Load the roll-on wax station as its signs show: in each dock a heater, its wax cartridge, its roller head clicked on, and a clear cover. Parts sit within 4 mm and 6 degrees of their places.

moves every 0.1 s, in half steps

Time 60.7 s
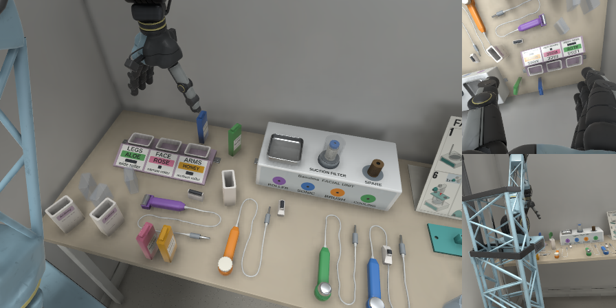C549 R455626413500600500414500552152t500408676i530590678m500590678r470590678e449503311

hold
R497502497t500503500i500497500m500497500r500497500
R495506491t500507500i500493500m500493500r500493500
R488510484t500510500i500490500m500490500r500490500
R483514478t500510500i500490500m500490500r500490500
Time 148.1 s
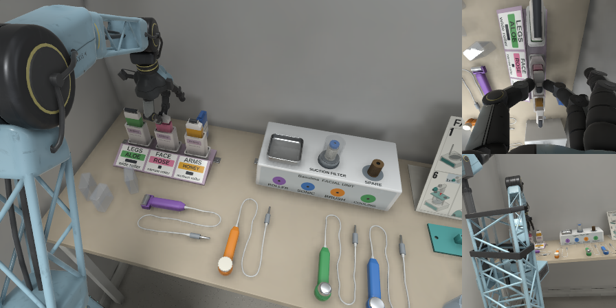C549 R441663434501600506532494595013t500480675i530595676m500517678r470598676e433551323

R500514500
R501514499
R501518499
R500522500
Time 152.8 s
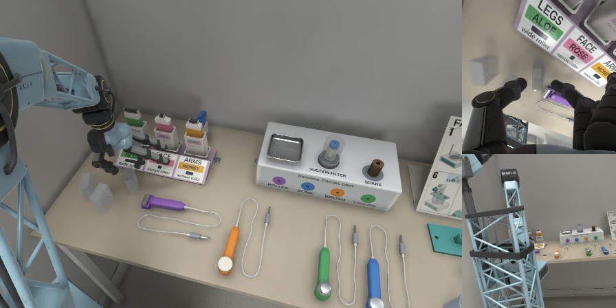C549 R416682396505600502596495527047t500464676i530624657m500534678r470625657e428543304

R503530500499498501500i500500501m500497500
R500536500t500504499i500495504m500492498r500495504
R500534500t500502500i500500501m500498500r500501500
R501528499t500505500m500497500r500501499e508508517
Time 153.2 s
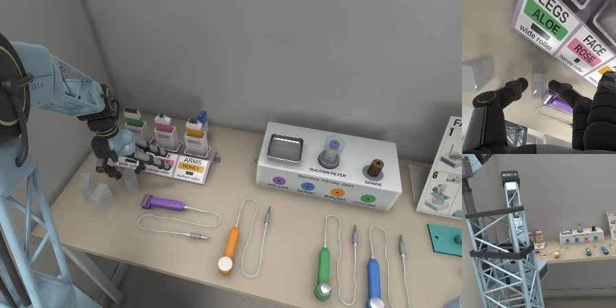C549 R416689396504600501596496528040t500466675i530620661m500530677r470623658e429544309

R501520499t500507501m500495501e509506513
R501512499t500510501m500491501e505504509
R499504499t500501500m500498500e500502503
R500502500t500505499i500499501m500493498r500497503
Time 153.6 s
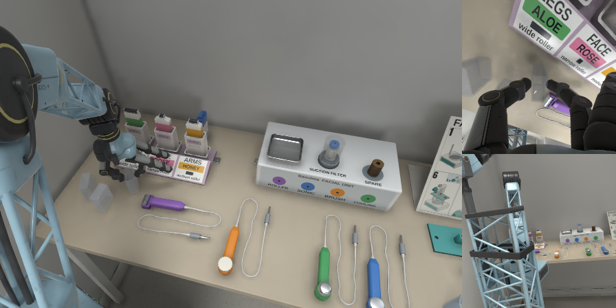C549 R416691396504600501596496528028t500473676i530624658m500524678r470624657e430545311

Rt500502499i500501499m500497499r500500501
Rt500506499i500499501m500492498r500497503
Rt500509498i500495504m500488497r500494505
Ri500491507m500487496r500491508
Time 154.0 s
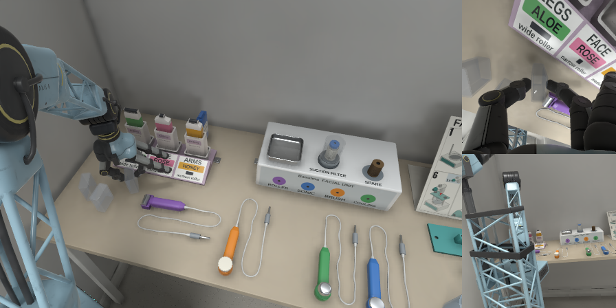C549 R416692396504600501596496528024t500474676i530620661m500522678r470619662e430545311

R500496500i500491507r500490507
R500478500t500508497i500492506m500487496r500493505
R500454500i500492505r500494504
R498422504i500492505r500492505
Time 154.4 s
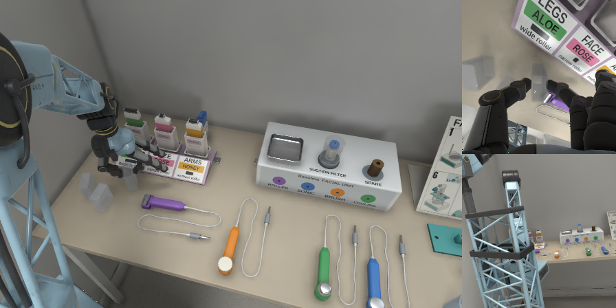C549 R416685396504600501596496528024t500475675i530609669m500522678r470610669e430544308

R500400511i500492505r500492505
R499386525500496500500i500492505
R500386538500488500500i500493504r500495503
R499400555499470499500
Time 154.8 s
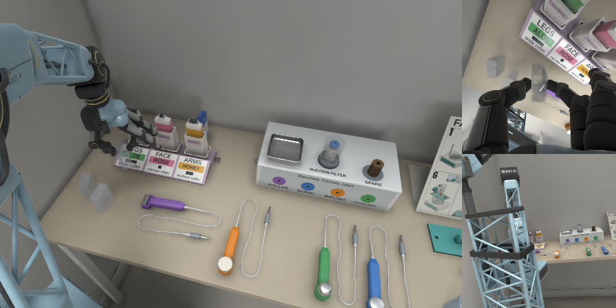C549 R416663402504600502594495533024t500475675i530601674m500522678r470602673e429541299

R497416568499452499500
R498436575500440500500
R497446576500438500500i500498501
R500452576500438500500
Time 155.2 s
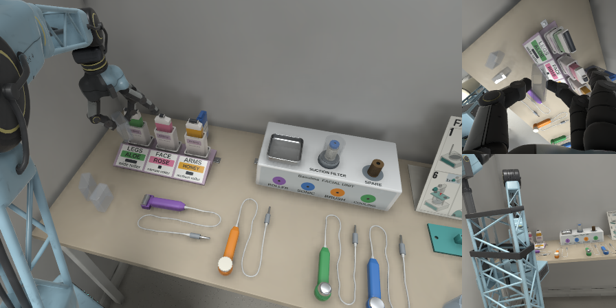C549 R415649417504600503573495568024t500475675i530599675m500522678r470601674e431543305

R497454576500438500500
R498458575500438500500
R498464575501440501500
R497478573501448501500
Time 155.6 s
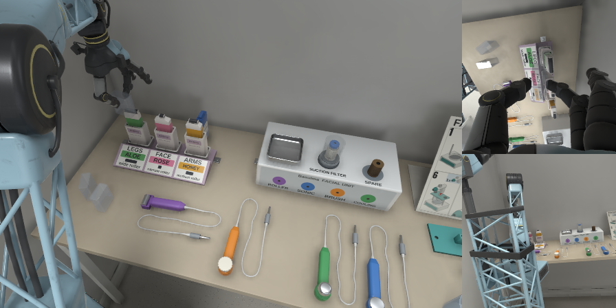C549 R415641432502600504538495593024t500475675i530598675m500522678r470601674e434548316

R499492566500460500500
R498514548500478500500
R497528530
R500522511
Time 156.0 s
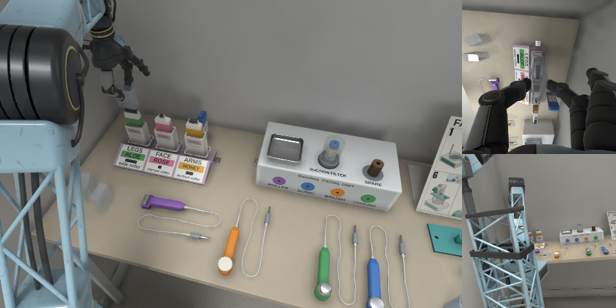C549 R415644441501600504524496597024t500475675i530598675m500522678r470601674e436554326

R500508503
hold
hold
R501504499
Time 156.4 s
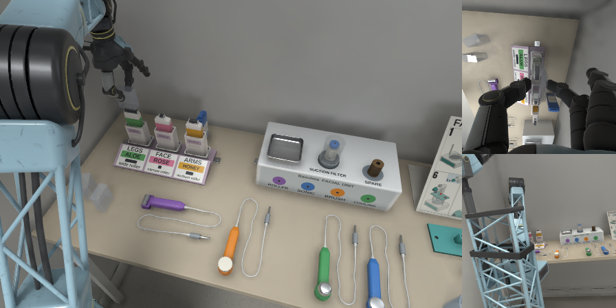C549 R415644441501600504525495597024t500475675i530598675m500522678r470601674e436554327

R503508497
R503510497
R501510499
R500514500
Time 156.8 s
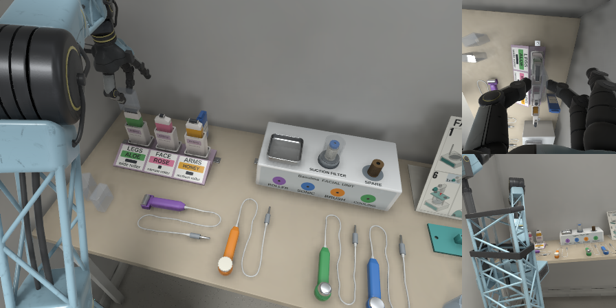C549 R415646441501600504525496597024t500475675i530598675m500522678r470601674e436554327

R500520500
R500528500
R500532497
R500538497
